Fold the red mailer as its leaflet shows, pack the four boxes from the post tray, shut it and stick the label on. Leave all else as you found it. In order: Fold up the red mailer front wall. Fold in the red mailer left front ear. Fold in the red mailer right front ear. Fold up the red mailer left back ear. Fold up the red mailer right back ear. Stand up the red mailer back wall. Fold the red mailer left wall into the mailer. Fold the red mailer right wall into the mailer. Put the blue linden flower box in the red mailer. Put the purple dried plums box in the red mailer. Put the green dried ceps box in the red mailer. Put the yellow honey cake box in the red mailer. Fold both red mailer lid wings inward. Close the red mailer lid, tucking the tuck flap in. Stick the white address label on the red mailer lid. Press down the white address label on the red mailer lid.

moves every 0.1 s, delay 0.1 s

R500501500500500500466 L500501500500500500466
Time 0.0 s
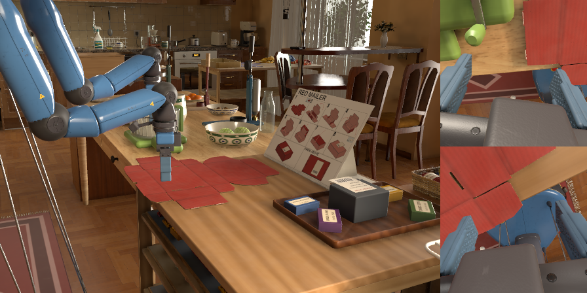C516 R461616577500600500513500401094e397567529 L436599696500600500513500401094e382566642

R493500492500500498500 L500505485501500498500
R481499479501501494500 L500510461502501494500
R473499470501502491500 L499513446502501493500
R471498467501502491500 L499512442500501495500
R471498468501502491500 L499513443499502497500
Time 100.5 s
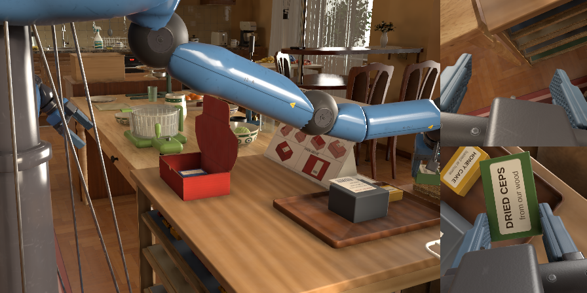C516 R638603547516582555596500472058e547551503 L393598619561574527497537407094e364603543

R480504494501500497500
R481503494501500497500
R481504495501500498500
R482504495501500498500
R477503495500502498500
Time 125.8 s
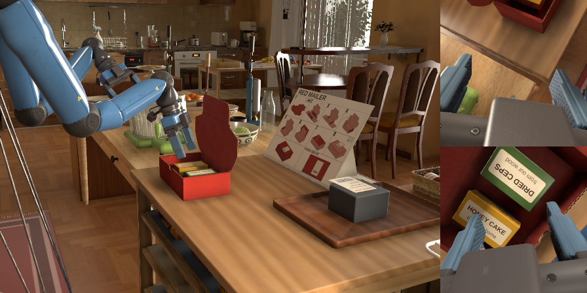C516 R475608609534594494466506406074e411570547 L425575658563574477434536435094e349580620

hold
R506488482500486500500 L520510495498504503500
R512475465500471499500 L540520493496507507460
R516473461500467499500 L548522494495508509460
R517476464499467499500 L549520496495509509460
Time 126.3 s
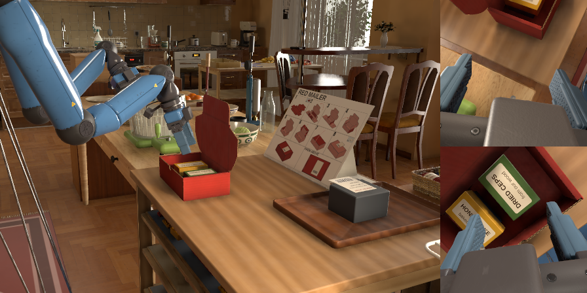C516 R478601599535594504493506400074e409573540 L436580656556577470427529438094e355579623

R518478469499466499500 L549518499495509508500
R518479474499466499500 L549516502495509508460
R518481478499467499500 L549513504495509508463
R518484481499468499500 L548510506495509508500
R516489486499472500500 L541507510496508508500
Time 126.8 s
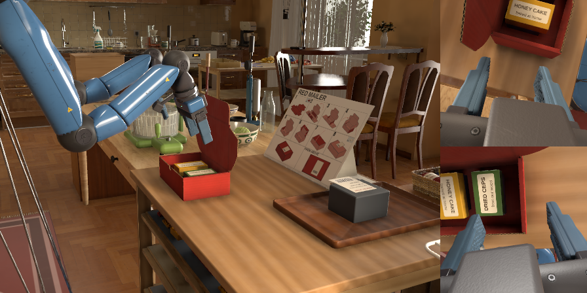C516 R488589584527593524555505417074e413575531 L464589656535581453413510451054e379568637

R514492491499476500500 L533504513497506507500
R513493493499478499462 L528503514497505505500
R514494494500475499500 L516501510498503503500
R517494495500470499500 L505500504
R519496497500467498500
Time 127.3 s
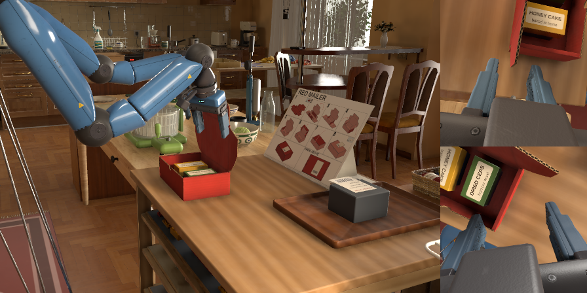C516 R496584579513593533588504454065e424571529 L478590661522581445408497460036e399549648

R519498500501467496500
R519500504501467495500
R520502507500467495500
R522504510498468498500
R522504512496470503500
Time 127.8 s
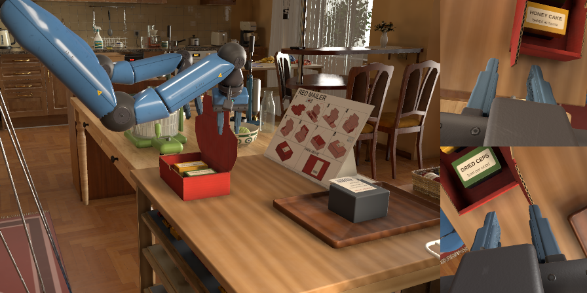C516 R507583580496593537599498516036e438561531 L478590661522581446408498460036e399549648

R515502509497479503500
hold
R500501500499499500500
hold
hold
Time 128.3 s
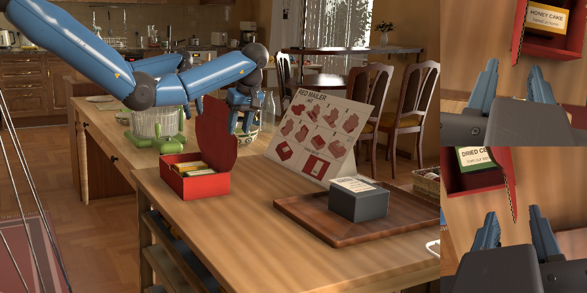C516 R513584583484594530592503540036e450549537 L478590661522581446408498460036e399549648

hold
hold
R500501500
R499500498 L501501501
hold
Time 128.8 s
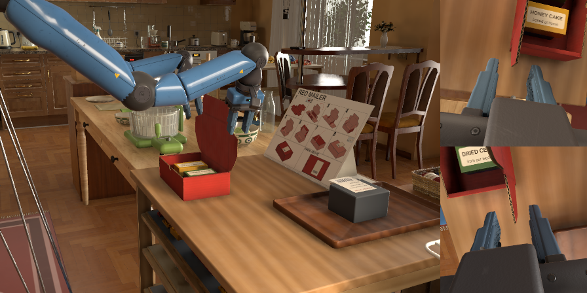C516 R512584583484594530592503540036e450550537 L478590661522581445408498460036e399549648

L500501500
hold
hold
R498510503 L502509495
R497519506500500500464 L504517490500500500464
R496523507 L505519488
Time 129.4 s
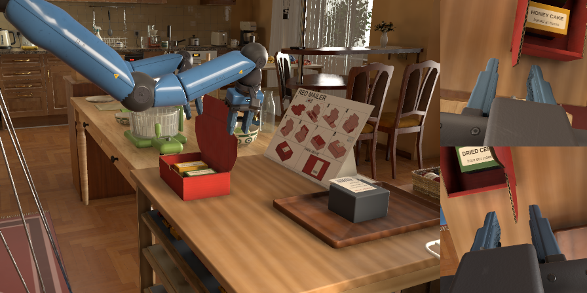C516 R512585584484594530592503540036e449550536 L479592661522581446408498460036e399549648

R497520507 L505517488
R498513504 L503511493
L501505498
hold
hold
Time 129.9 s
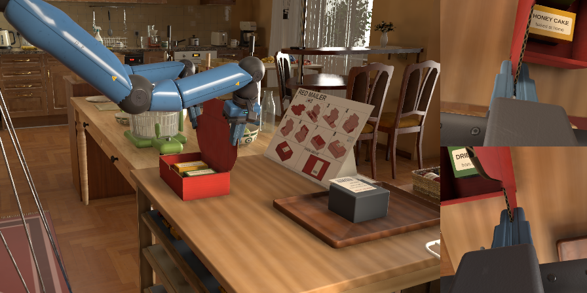C516 R511593586484594530592503540002e447552537 L481598656522581445408498460007e400549646

hold
R500501500500500500500
R499501500500501500500 L499502499500499500500
R497501499500510500500 L496503498500490500500
R494501498500520500500 L492503495501480500500
R492501498500524499500 L490503493501476500500
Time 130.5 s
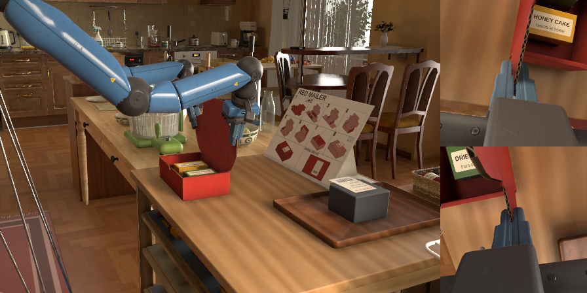C516 R510593586487594531594502534002e446554536 L480598656525581447411498454007e397553644

R492501498500525499500 L490502492501476499500
R493501499500524500500 L491502491500476499500
R493501500500524500500 L493502490500475500500
R493501501500525500500 L494502489500475500500
R493501502500524500500 L494502489500476499500
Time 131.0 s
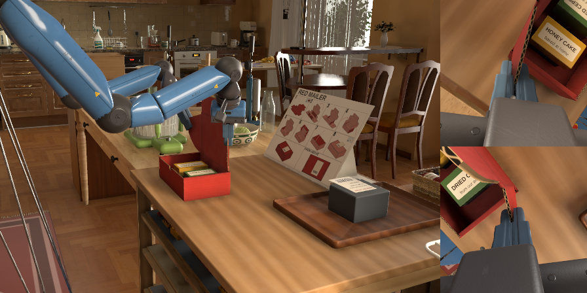C516 R506593585504594534599500488002e434564533 L475598652547581465442499419007e380569632

R493501503500524500500 L495503489501476499500
R493501503500524500500 L496503489501476500500
R493501504500524500500 L498503488500476500500
R493501504501524500500 L499503488500476499500
R493502504501523499500 L499503488500476498500
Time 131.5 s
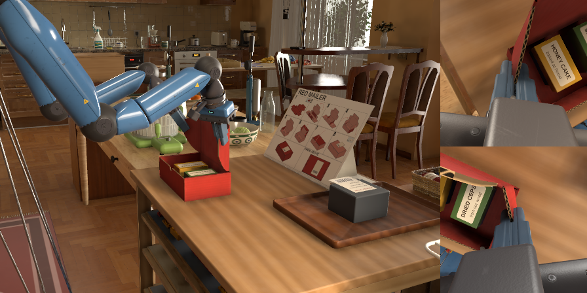C516 R502593586520594529583499444002e425569533 L472598646558581491484501401007e368576621

R493502504502523498500 L499504488501476497500
R491503504504522495500 L498506487502476494500
R489504503505522493500 L497508487502477491500
R489504502506521493500 L497508488501478490500
R489505502507520493500 L497509489501480490500
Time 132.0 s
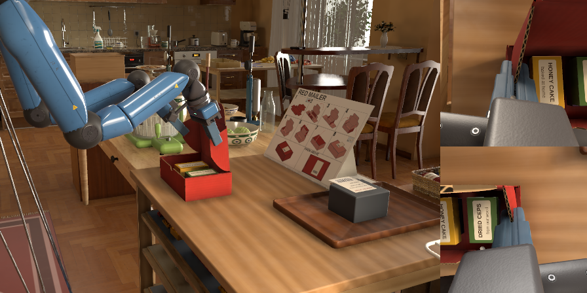C516 R498594588539589521550499413002e415574532 L471600640564574521529501404007e358579613

R488508500509514489500 L496512491504486486500
R486512497510507484500 L492515493506492482500
R485514494510502481500 L490518495508497479500
R485515493508499480500 L490518497510500479500
R488513494506497483500 L491517498509503483500
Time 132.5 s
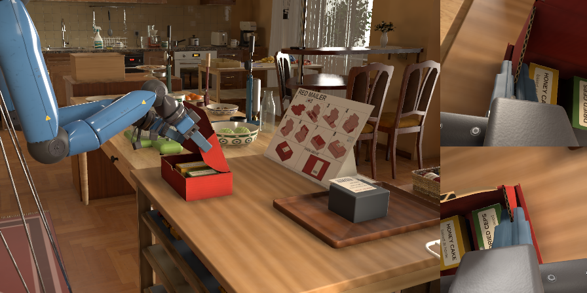C516 R491599587566571525530505405002e395580520 L468605635577549541549495413007e343581609

R492512496504496486500 L493515499509504487500
R495511497502495487528 L495514500509504489500
R496508497501496492500 L497511499505503494500
L498507499
R499501500500500500500 L499505500500500500500
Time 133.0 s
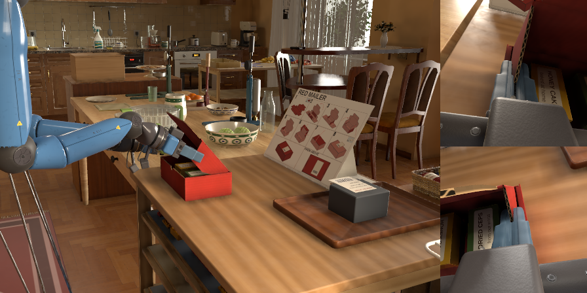C516 R486605585581548534538502407002e383581508 L465611635588522541542497410007e335581609

hold
hold
hold
hold
R486490492499498500500
R474479484498495500500
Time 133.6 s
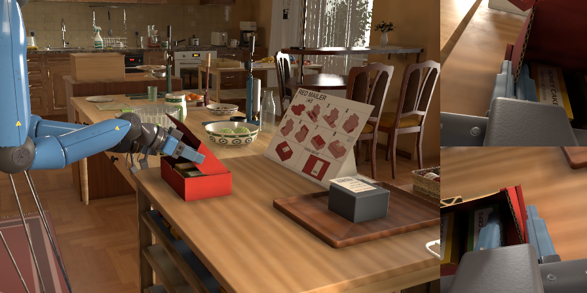C516 R486605585581548534538502407030e383581508 L465611635589522541542497409007e335581609

R480481484496490499500
R494486489494487498500
R501489493492486498500
R502489493491485498470
R502485491490481497500
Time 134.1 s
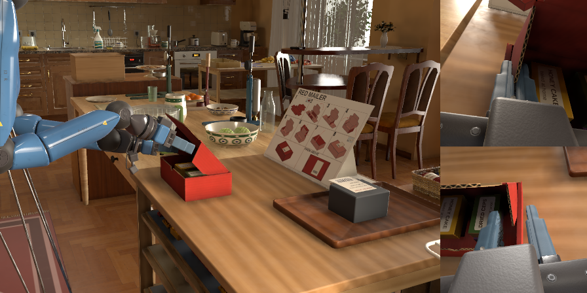C516 R478595578574551544555493417030e374580501 L465611635589522541542497409007e335581609

R502481490487477496500
R502478493486473495500
R501478497485471495500
R503477504484471495500
R506476513483471496500
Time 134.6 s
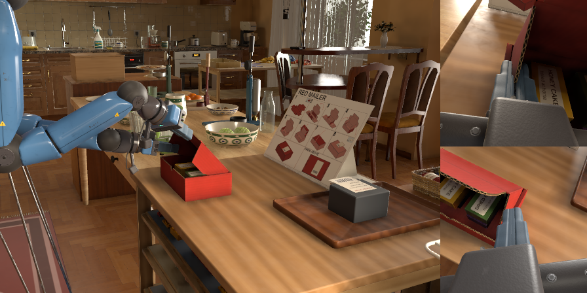C516 R479584574554559561584472453000e380581508 L465611635589522541542497409007e335581609

R505482521483471496500
R500490526484471496500
R493497534486474496500
R487502543488478497500
R482507547490482498500
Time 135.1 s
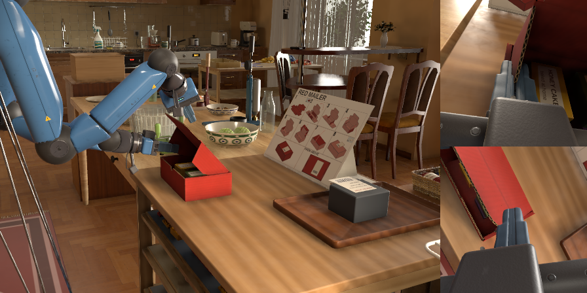C516 R479575586525574562590459513000e405578521 L465611635589522541542497409007e335581609

R479510546492485498500
R480513529496491496500
R482517506501497494500
R485521494505499490500
R488523493507500486500
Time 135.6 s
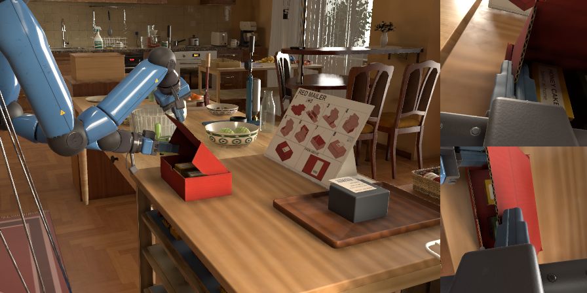C516 R469581604517580558581455538000e406577527 L465612635589523541542497409007e335581609

R493526495508501484500
R497529498508501484500
R502529500508500484500
R506529502508500485500
R509526503507500486500
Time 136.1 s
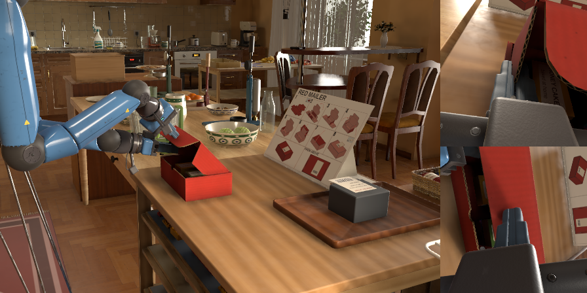C516 R466593602539562568563428530000e386581511 L465612635589522541542497409007e335581609

R511522504506500487500
R508515503504501492500
R504509501
R499504499
R495499496498500504500
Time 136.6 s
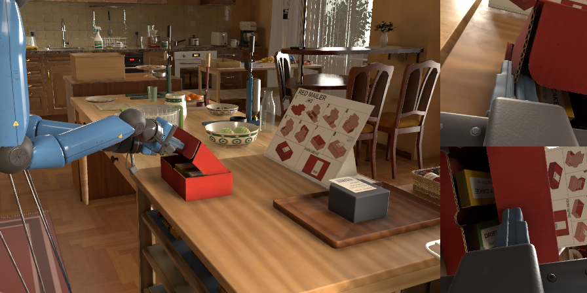C516 R470601604550547573548415522000e382581507 L465612635588523541542497409007e335581609

R492497495498500505500
R492495495498500505500 L500502500501500500510
R495497496
R499499498
R501502499500501501500
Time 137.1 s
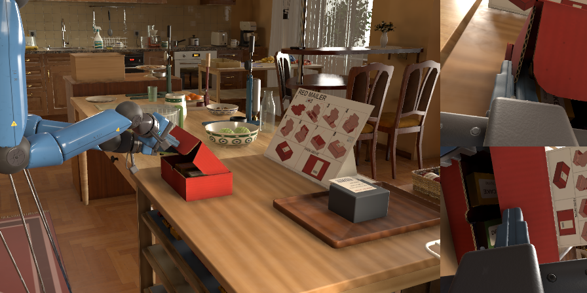C516 R466598602546552572553419525000e381581506 L465611635589523541542498409007e335581609

R501502499 L499502499
L486503496499500501500
L470505493498500504500
L469504500497500506500
L481499511497500508500
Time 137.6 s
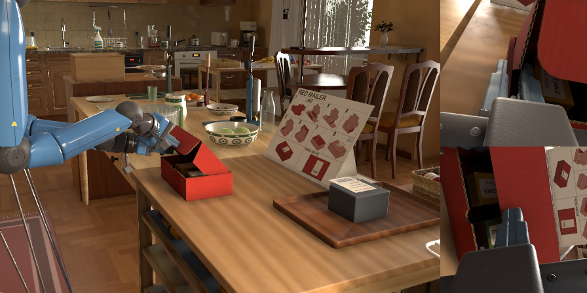C516 R466598602546552572554419524000e381581506 L458612633588526540542498409017e329580609

L490496518496500509500
L493496520496500509500
L499493519494499512500
L506489516492499518500
L512486513490501522500
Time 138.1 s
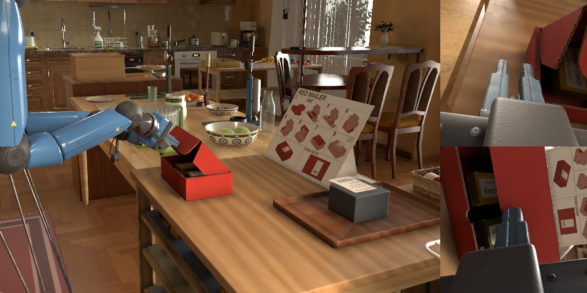C516 R466598602546552572554419524000e381581506 L452609642581544538543498410017e326579607

L520485512489501524500
L527484511488501526500
L533490509488501527500
L537497506489500526540
L541500502490500523540
